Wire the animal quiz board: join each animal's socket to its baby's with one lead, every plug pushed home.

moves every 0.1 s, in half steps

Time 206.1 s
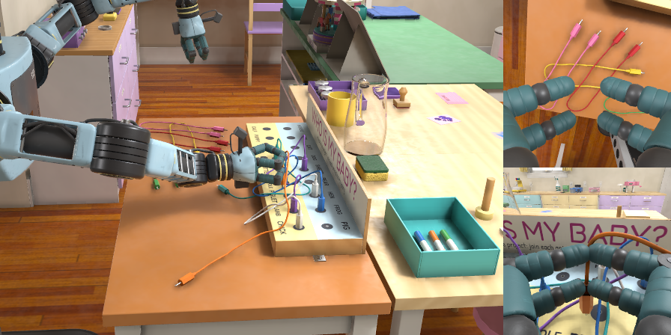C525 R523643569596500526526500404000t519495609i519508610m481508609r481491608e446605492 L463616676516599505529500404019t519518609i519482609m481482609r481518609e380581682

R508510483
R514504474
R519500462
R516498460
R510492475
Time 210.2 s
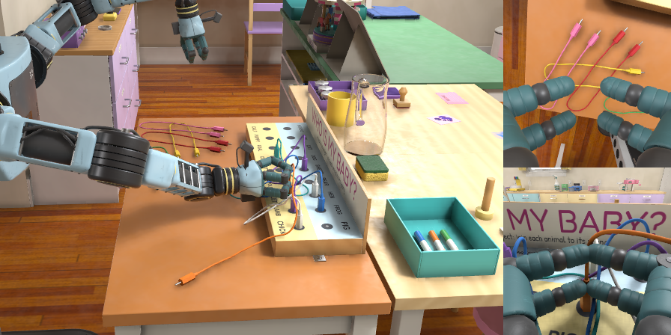C525 R527650566597500526526500403000t519496608i519507609m481507608r481492608e446610493 L463616676517598505529500404019t519518609i519482609m481482609r481518609e380580681

Rt500497499i500499497m500500498r500500498
Rt500489500i500508499m500508500r500493500
Rt500487501i500511500m500511501r500491501
R498498499m500512502r500491502
Ri500506501m500507502r500493502
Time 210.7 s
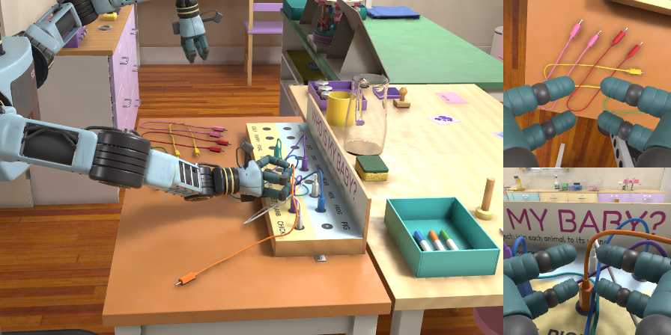C525 R527650566596500526526500404015t519484609i519515609m481515608r481484608e446609492 L463616676516599505529500404019t519518609i519482609m481482609r481518609e380581682

Rm500502501r500497501
Rr500499500
Rr500501500
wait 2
R488496495
R479492491
R468484490
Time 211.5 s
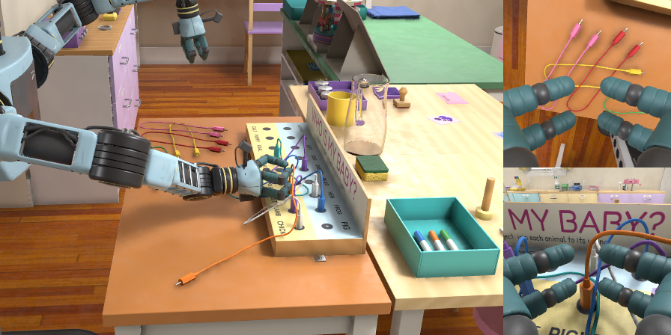C525 R525649566596500526526500404019t519482609i519517609m481518609r481482609e446609491 L463616676516599505529500404019t519518609i519482609m481482609r481518609e380581682

R461476487
R461464487e500472475
R464452489500496500500e497464472
R474436488500482500500 Le504504501
R484424486501464502500
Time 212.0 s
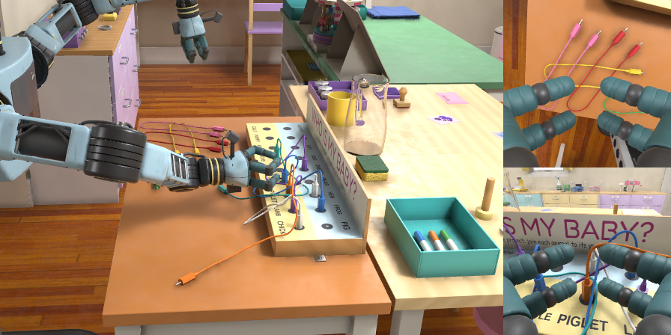C525 R519643564596501527527500404019t519482609i519517609m481518609r481482609e445603485 L463616676516599505529500404019t519518609i519482609m481482609r481518609e380580682

R485434473500446506500
R479448458495436512500
R465468439488432518500
R453482424483434521500
R445492411476442525500
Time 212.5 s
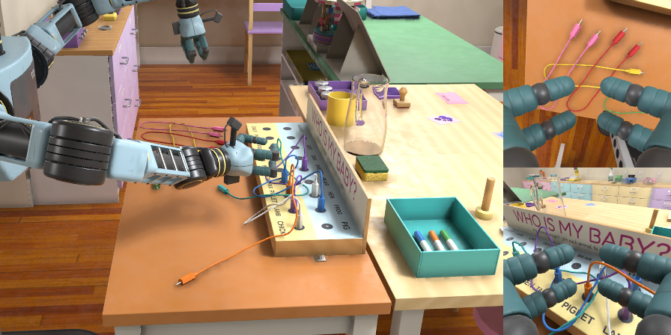C525 R513632557576510564565501424019t519482609i519517609m481517609r481483609e435594462 L463616676516599505529500404019t519518609i519482609m481482609r481518609e380581682

R442496406470450527500
R440500398465458530500
R437498395459464534500
R433496389453468540500
R430494386447474543500
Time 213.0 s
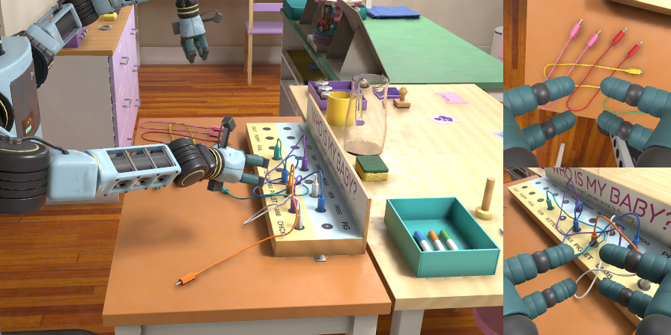C525 R500632537549540577584502446019t519482609i519517609m481517609r481483609e418594444 L463616676516599505529500404019t519518609i519482609m481482609r481518609e380581682

R429494382442482546500
R431496380440490547500
R433496381436498546500
R436496385436506546500
R443498395435514544500
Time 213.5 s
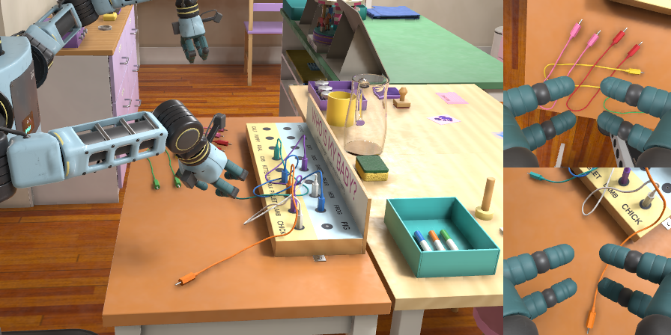C525 R486632514525579556586508450019t519482609i519517609m481517609r481483609e409589439 L463616676516599505529500404019t519518609i519482609m481482609r481518609e380581682

R451502408435520542500
R460514428434524538500
R470528448435528536500
R481560468442528530500
R491584482452524523500
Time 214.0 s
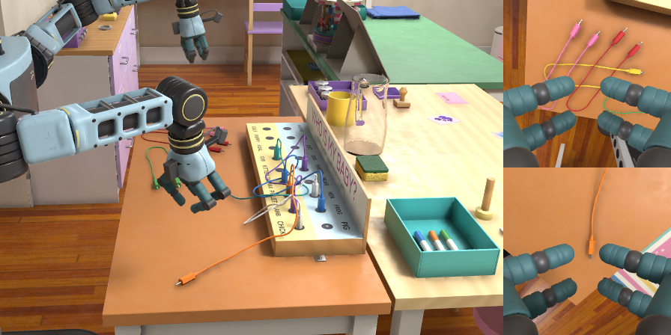C525 R477636499506599514575505434019t519482609i519518609m481517609r481483609e414583444 L463616676516599505529500404019t519518609i519482609m481482609r481518609e380581682

R495574491469516515500e543486536
R497544495e525492522
hold
hold
R498500499500500500500
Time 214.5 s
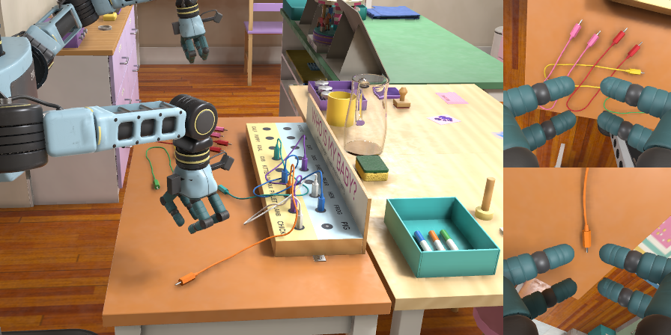C525 R477646497500600500570500429019t519482609i519517609m481517609r481483609e419582448 L463616676516598505529500404019t519518609i519482609m481482609r481518609e380582682

R498500501
R501518504500498500500
R507548511500494500500
R510578516500492500500
R513596517500490500500
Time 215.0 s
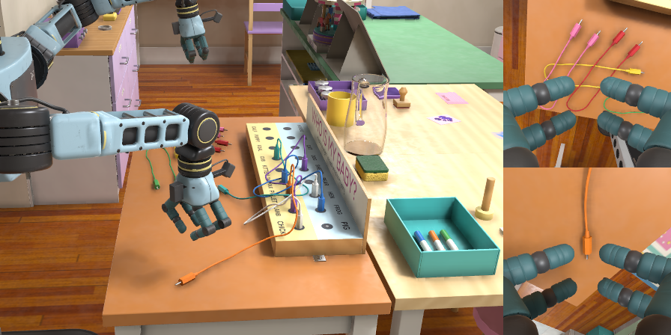C525 R478652499500600500572500430019t519482609i519517609m481517609r481483609e421583449 L463616676516598505529500404019t519518609i519482609m481482609r481518609e380582682

R510602516500488500500e534544518
R507602513500488500500e529544515
R505592509501490498500e524538514
R502572506501494498500
R501550502
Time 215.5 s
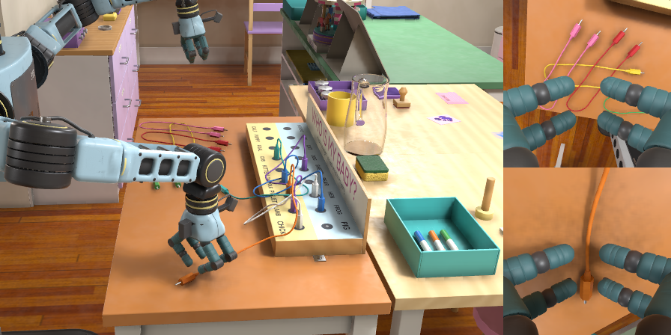C525 R480672501499600500576500435019t519482609i519517609m481517609r481483609e427590453 L463616676516599505529500404019t519518609i519482609m481482609r481518609e380581682

R498532501
R498520499
hold
Rt500505500i500495500m500495500r500505500
Rr500504501
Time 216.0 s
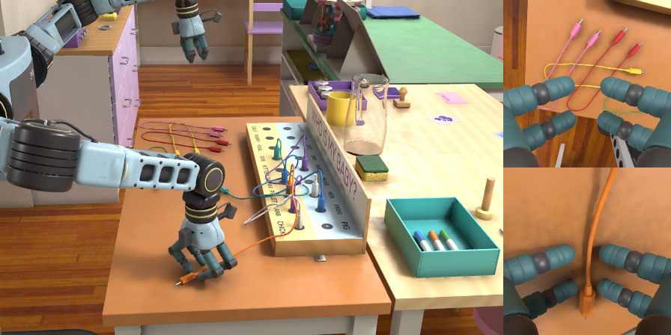C525 R480675502500600500577500436017t519483608i519517609m481517608r481484608e428591453 L463616676517598505529500404019t519518609i519482609m481482609r481518609e380581682

Rr500504501
Rt500504501i500496501m500496501r500504501
Rt500504501i500496501m500496501r500504501
Rt500504501i500496501m500496501r500504501
Rt500504501i500496501m500496501r500504501
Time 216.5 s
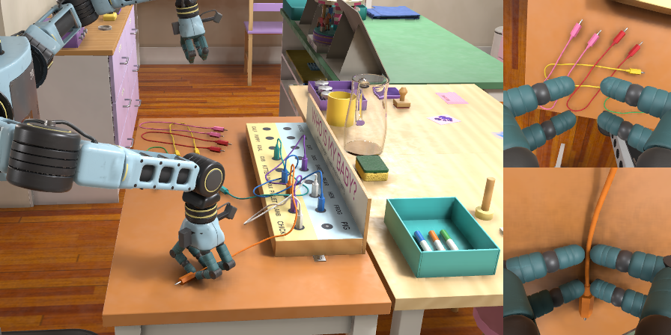C525 R480675502500600500577500436002t519491608i519510608m481510608r481490608e428592453 L463616676516599505529500404019t519518609i519482609m481482609r481518609e380581682

Rt500504501i500496501m500502501r500499501
Rt500504501i500496501m500502501r500498501
Rt500505501i500495501
Rt500501499i500499499m500498499r500502499
Rt500503497i500495496m500494497r500506497
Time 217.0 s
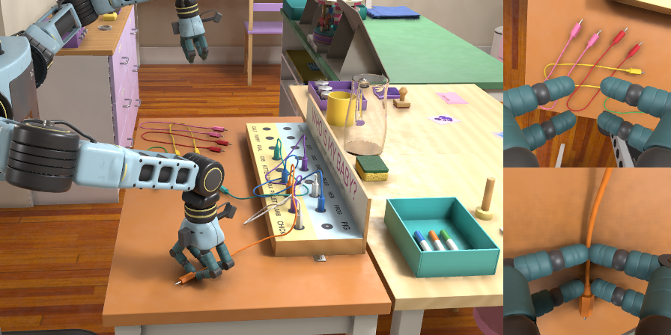C525 R480675502501600500577500436000t519494609i519508609m481510608r481490608e427591453 L463616676517598505529500404019t519518609i519482609m481482609r481518609e380581682

Rt500505495i500491493m500490494r500510494
Rt500506496i500490493m500490494r500510494
R497506497
R497502497
R497496497
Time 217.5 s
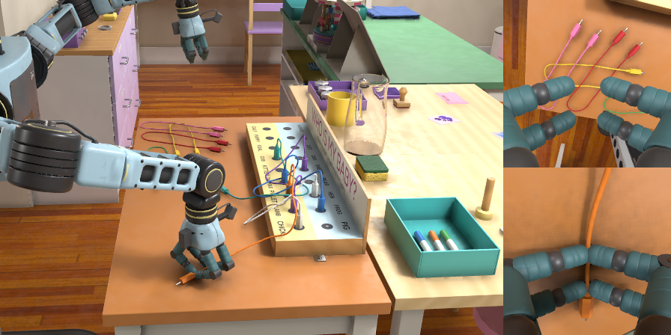C525 R480675502500600500577500436000t519495608i519507608m481508607r481492607e428592453 L463617676516599505529500404019t519518609i519482609m481482609r481518609e380581682

R497486497
R498470499
R498450499t500503498i500494497m500494497r500506497
R498448501t500502499i500496498m500497498r500503498
Rm500496498
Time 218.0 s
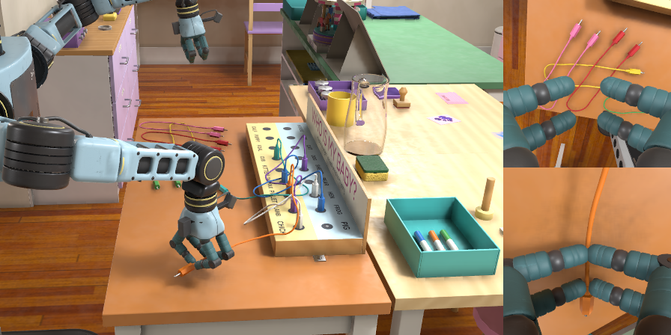C525 R480669502500600500577500436000t519494608i519507608m481509609r481492609e426590452 L463616676516599505529500404019t519518609i519482609m481482609r481518609e380581682

hold
hold
R499498498
hold
R498490499502500499500
R499450498510498497500
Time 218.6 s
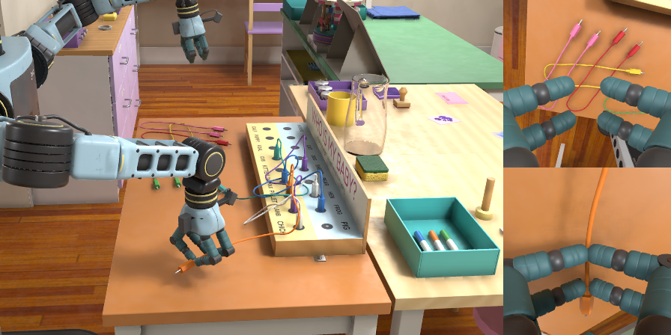C525 R480667502500600500577500436000t519494609i519507609m481509609r481491609e426589452 L463616676516599505529500404019t519518609i519482609m481482609r481518609e380581682

R502408499523496494500
R507384502540496487500m500495497r500505497
R512386507553494482500t500503497i500494496m500494496r500506496
R524398514562496477500t500504497m500493495r500507495
R535408522565496472500t500505497i500493495r500508495
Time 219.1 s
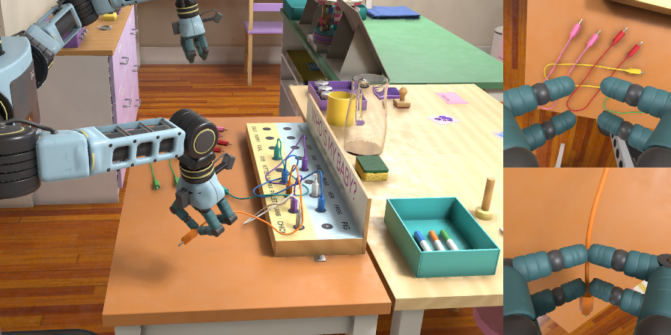C525 R482647503509596527579510440000t519494608i519507608m481509609r481491609e416589443 L463616676516599505529500404019t519518609i519482609m481482609r481518609e380581682

R549418530564500468500t500505496i500492494m500492494r500508494
R559426536563504465500t500506496i500491493m500491493r500509493
R569436542561508463500e490514492
R576444546560512461500e499514498
R583454548557516458500e509516504
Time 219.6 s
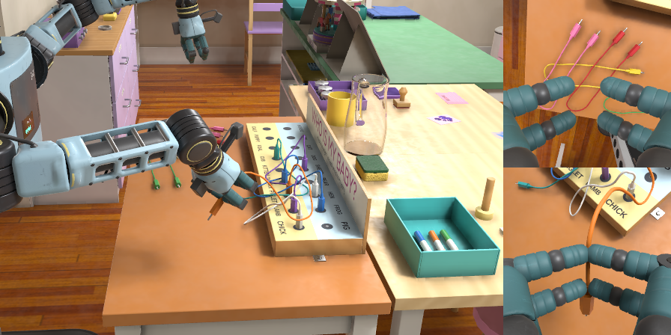C525 R493633511527575560581516444000t519495608i519507608m481508608r481492608e411593440 L463616676516599505529500404019t519518609i519482609m481482609r481518609e380581682

R590466551555520456500e519520509
R598478550552528455500
R607488550548534456500
R617496552543544460500
R627502551535550462500
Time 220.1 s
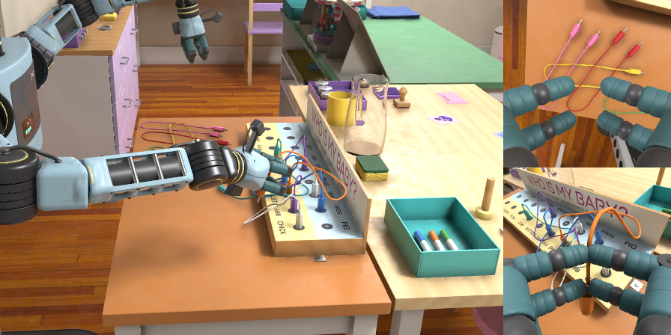C525 R516626523559534574574514435000t519495608i519507608m481508608r481492608e418598444 L463616676516598505529500404019t519518609i519482609m481482609r481518609e380582682

R636506551527558468500
R634506551518562473500e596500597
R618504545505566480500e592458614 Le500498500
R595504537494568487500
R566514522484570496500
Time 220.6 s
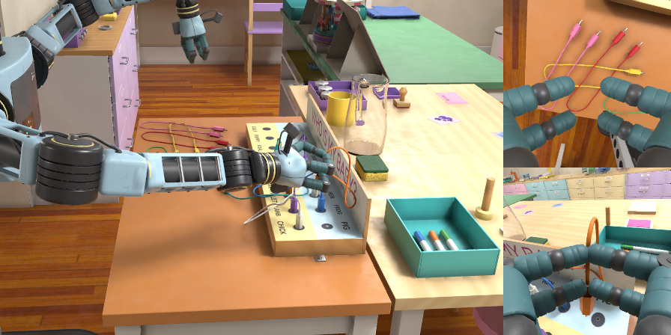C525 R543627532588514546545512411000t519495608i519507608m481508608r481492608e435598462 L463616676516598505529500404019t519518609i519482609m481482609r481518609e380582682

R539530513478568502500
R518570504479554506500
R504600501483538507500
R498590499
R496556499495510503500
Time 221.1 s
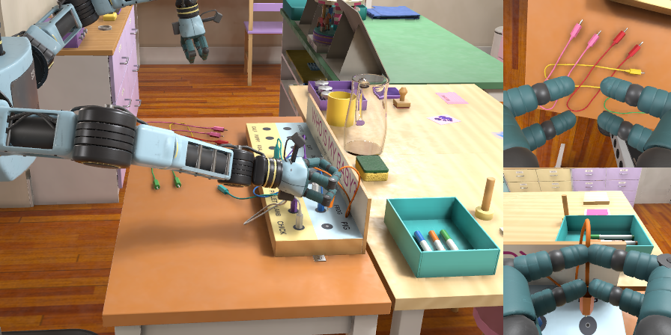C525 R548640533597519513513501401000t519495608i519507608m481508608r481492608e443595480 L463617676516599505529500404019t519518609i519482609m481482609r481518609e380582682

Rt500505497i500492495m500492495r500507495
Rt500503498i500495497m500495497r500505497
Rt500502499i500496498m500496498r500504498
hold
R499502498
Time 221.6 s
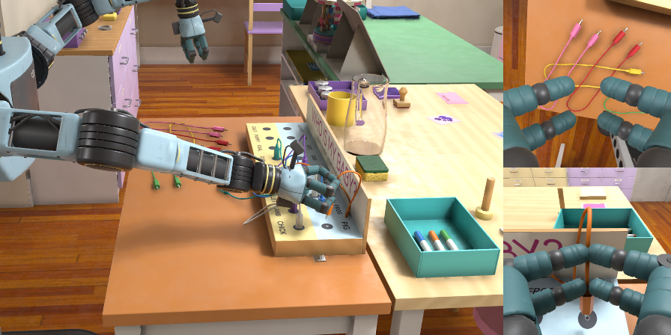C525 R548642533597520511511500401000t519494609i519507609m481509609r481492609e444596481 L463616676516599505529500404019t519518609i519482609m481482609r481518609e380582682

R501508498t500503498
R501514498
R501514498
R501514498
R501512498
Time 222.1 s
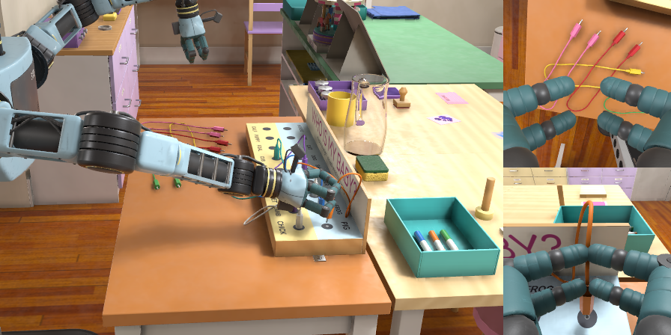C525 R549645533597520511511500401000t519494609i519507609m481509609r481492609e444598482 L463616676516599505529500404019t519518609i519482609m481482609r481518609e380582682

R501512498
R503510497i500495497r500505497
R501512498t500504497i500494496m500494496r500506496
R495512497i500493495m500493495r500507495
R489512499t500505496i500492494m500492494r500508494
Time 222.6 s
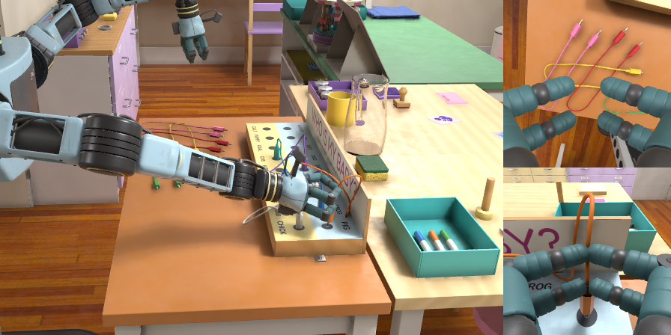C525 R549647533597521510511500401000t519494609i519507609m481509609r481492609e444599483 L463616676516599505529500404019t519518609i519482609m481482609r481518609e380582682

R485512498t500506496i500491494m500491494
R487516497i500490493m500490493r500509493
R491520498
R496524499
R498524501
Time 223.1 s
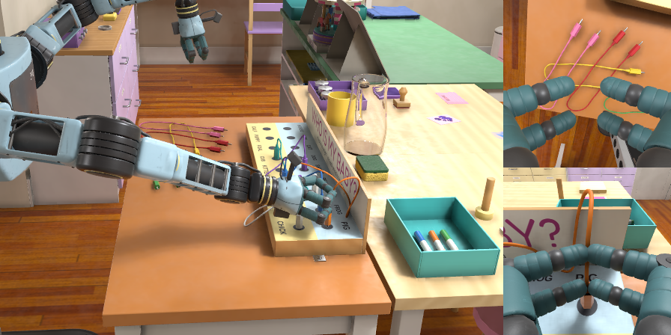C525 R547649533597520510511500401000t519495609i519506609m481508609r481492608e444600482 L463616676517598505529500404019t519518609i519482609m481482609r481518609e380581682

R500526500
R500530500
R501530498
R501528498
hold
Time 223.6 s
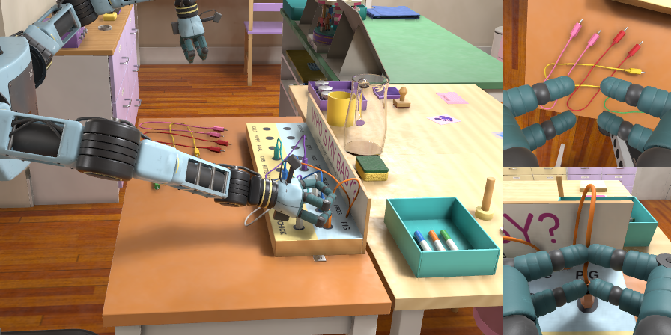C525 R547650533597520511511500401000t519495609i519506609m481508609r481492608e444601482 L463616676517598505529500404019t519518609i519482609m481482609r481518609e381581682

hold
R499510498
R499500498i500491493
R499498498t500502497i500496495m500495495r500504496
Rt500494499i500504498m500503498r500496499
Rt500489500i500510500m500509500r500491501
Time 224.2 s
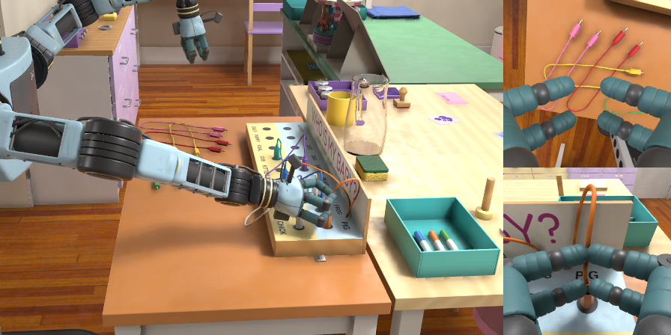C525 R547650533597521511511500401000t519494608i519507608m481508609r481492608e444600482 L463617676516599505529500404019t519518609i519482609m481482609r481518609e380581682

Rt500488501i500511501m500510501r500490502
Rr500492502
Rt500497501m500503501r500496501
Ri500501500m500501500
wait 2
R489496499 L502500485500512500500
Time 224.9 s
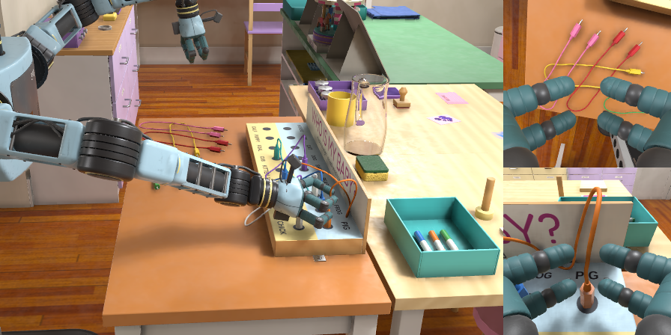C525 R547650533597520511511500401019t519482609i519518609m481518609r481482609e444600482 L463616676516599505529500404019t519518609i519482609m481482609r481518609e380582682

R481492497 L510500466502526501500
R472478495 L524498427503538503500
R469458494 L535498391503544503500
R478418494499502496500 L545496364503544503500e564456462
R486382493500504492500 L546498353503542503500e573454454
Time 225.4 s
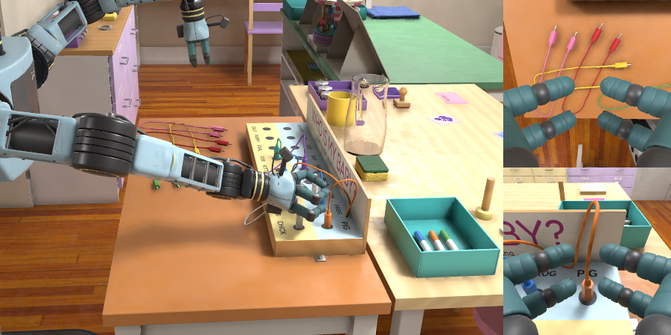C525 R542644532597520511511500401019t519482609i519518609m481518609r481482609e443596477 L468616661515599503506502400019t519518609i519482609m481482609r481518609e387577678

R491358482498508484500 L545498351503542503500e577456446
R490358463496512476500 L543500350501542504500e581462439
R487386427495514472500 L542498348501544504500e583466430
R479422392494514470500 L542498346502544506500
R474458362495510474500e453498417 L539498345502546506500
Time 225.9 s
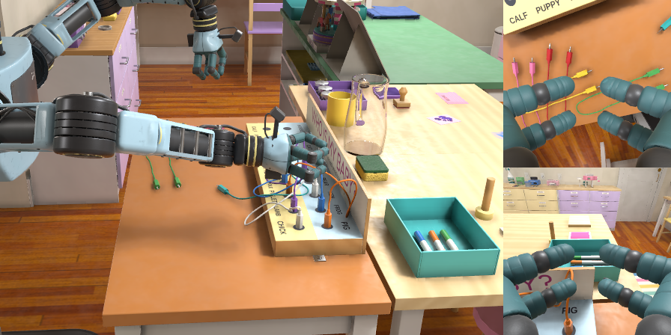C525 R541620525600508504504496400019t519482609i519518609m481518609r481482609e437586469 L476616634513599502479504402019t519518609i519482609m481482609r481518609e403569666

R470482349496508478500 L537500345500546506500
R469494343499504482500 L534504346500548506500
R467500343e419542399 L532512349500548508500
R465502344500498492500 L531528353502552508500
R463500344501496498500e397550409 L530548364502558508500
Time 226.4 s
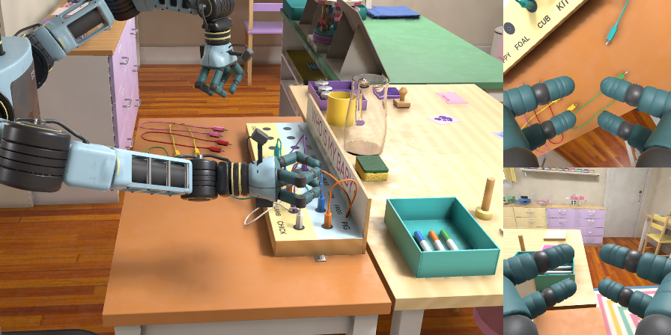C525 R534617491600494500500495400019t519482609i519518609m481518609r481482609e422591448 L485618600506600500445504416019t519518609i519482609m481482609r481518609e419568646

R461500345502492501500e392546421 L524578388500562508500e558542408
R460498349505490505500 L516604419501560510500
R466496372506486509500 L509628454500546508500
R472496402507486511500 L503634481499530504500
R482498441505488509500 L499602498
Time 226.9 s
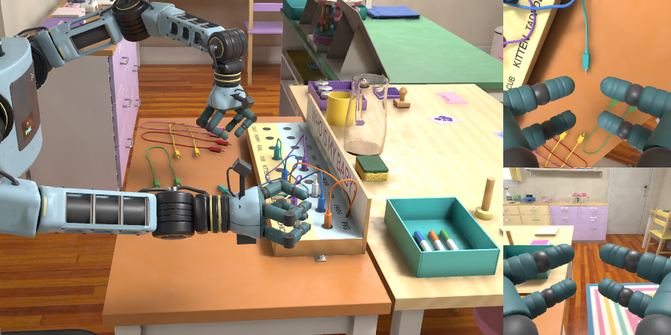C525 R528617465600497506506498400019t519482609i519518609m481518609r481482609e402599435 L488636584500600500420500440019t519518609i519482609m481482609r481518609e429578632

L499558502
L497520503499502498500
hold
hold
hold
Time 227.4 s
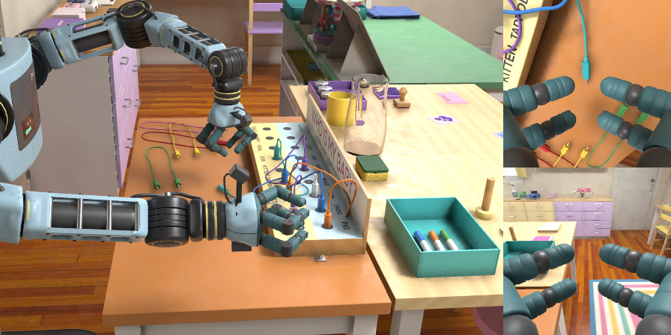C525 R526617459599500510510500401019t519482609i519518609m481518609r481482609e399600434 L488646584500600500417500444019t519518609i519482609m481482609r481518609e430581633

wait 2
R497496505 L497498505
L498498507
R497496505
R497496505
hold
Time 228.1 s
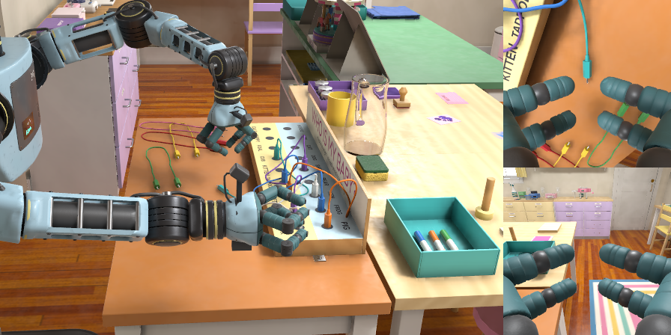C525 R526617460599500510510500401019t519482609i519518609m481518609r481482609e399599434 L488646584500600500417500444019t519518609i519482609m481482609r481518609e429581634

hold
hold
L504532493500498500500
L509566485500496500500
L513592480500494500500
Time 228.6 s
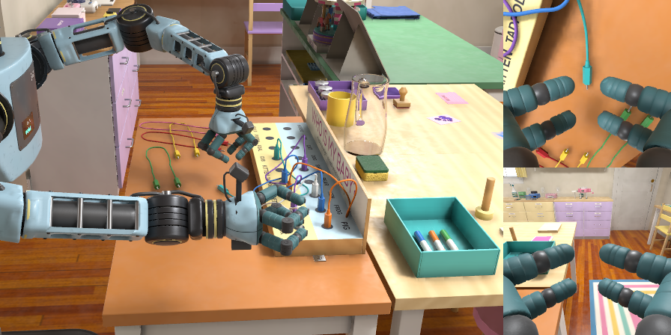C525 R526617460599500510510500401019t519482609i519518609m481518609r481482609e399599434 L489652583500600500418500443019t519518609i519482609m481482609r481518609e430584632

L513600480499494498500
L510600485499494498500
L506598490499494498500
L502582493
L499562496
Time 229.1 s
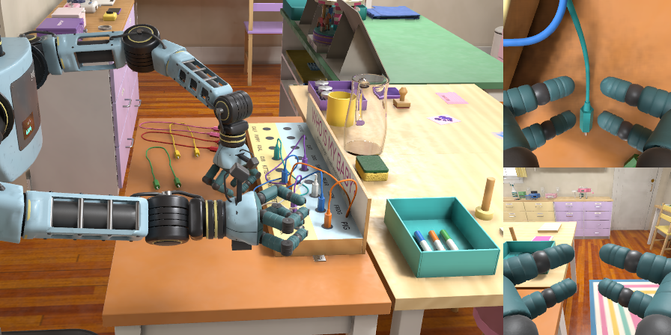C525 R526617460599500510510500401019t519482609i519518609m481518609r481482609e399599434 L491672580500600500420500439019t519518609i519482609m481482609r481518609e433595626

L498540499
L498526501
L499514502
Lt500496501i500504501m500505501r500496501
Lm500504501r500496501
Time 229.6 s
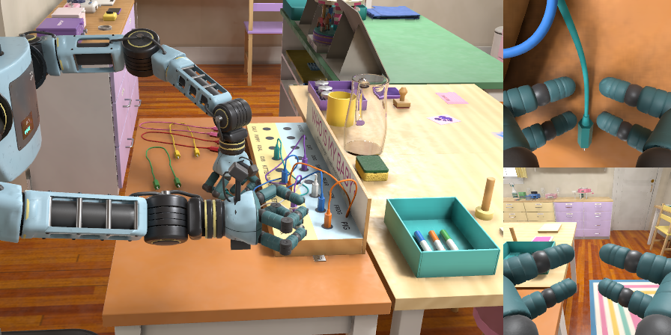C525 R526616460599500510510500401019t519482609i519518609m481518609r481482609e399599434 L491675580501600500421500439016t519516608i519484608m481484608r481516608e434597626

Lt500496501i500504501m500504501r500496501
Lt500496501i500504501m500504501r500496501
Lt500496501i500504501m500504501r500496501
Lt500496501i500504501m500504501r500496501
Lt500496501i500504501m500504501r500496501
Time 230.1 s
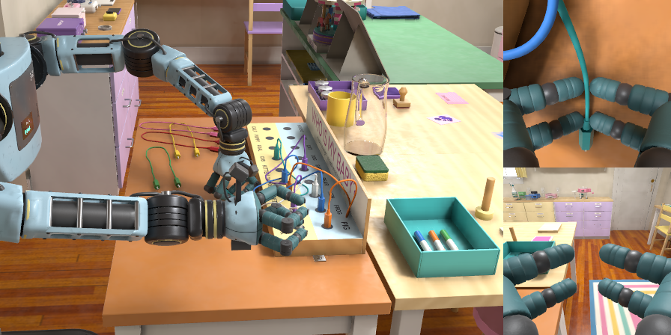C525 R526617460599500510510500401019t519482609i519518609m481518609r481482609e399599435 L491675580501600500420500439002t519509608i519490608m481490608r481510608e434597625

Lt500496501i500504501m500499501r500501501
Lt500496501i500504501r500502501
Lt500500501i500501500m500501500r500499500
Lt500498498i500505497m500505497r500495497
Lt500496497i500508495m500509495r500491495
Lt500495496i500509494m500510494r500491494
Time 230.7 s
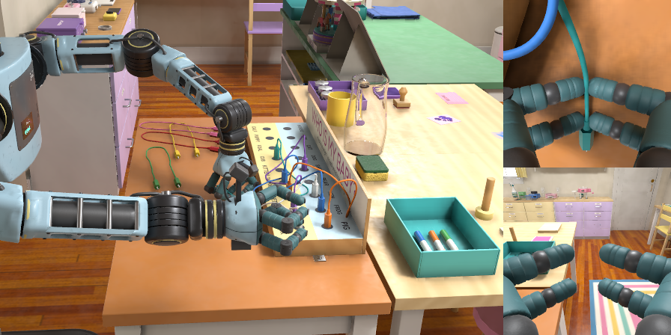C525 R526617460599500510510500401019t519482609i519518609m481518609r481482609e399599435 L491675580501600500420500439000t519508607i519492607m481491607r481509607e434598626

L497506503m500509495
L497502503
L497492503m500508495e502490493
L497480503
L497460503
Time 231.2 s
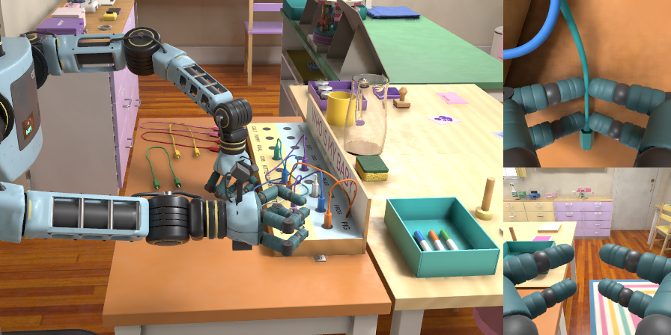C525 R526617460599500510510500401019t519482609i519518609m481518609r481482609e399599434 L491674580500600500420500439000t519507607i519492607m481492607r481509607e434596625

L496446501t500497499i500506497m500505497r500494497
L496454501t500498500i500503499m500503499r500497499
hold
hold
hold
hold
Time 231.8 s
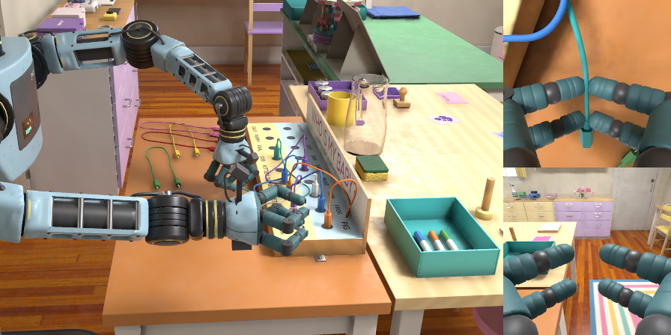C525 R526617460599500510510500401019t519482609i519518609m481518609r481482609e399599434 L491667580500600500420500439000t519508609i519491609m481491609r481509608e433592627

Li500504497
L499472502493498498500t500497498i500505497m500505497r500495497
L499428504481498491500
L502394508466496480500
L506388513453496471500t500496497i500506496m500506496r500494496
L510400516443496465500t500495497i500507495m500507495r500493495
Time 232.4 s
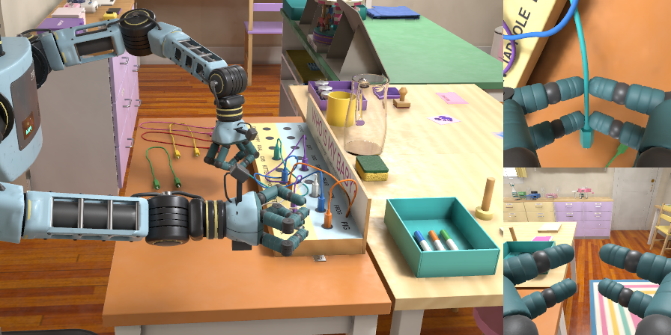C525 R526617460599500510510500401019t519482609i519518609m481518609r481482609e399599434 L492656580507599489421498438000t519508609i519491609m481491609r481509608e429586638

L518414520438496463500t500495496i500508494m500508494r500492494
L527424522438494461500t500494495i500510493m500509493r500491493
L534432526439492458500t500493495i500511492m500510492r500490492
L541438528439490456500t500493495i500511492m500511492r500489492
L547442529439488456500
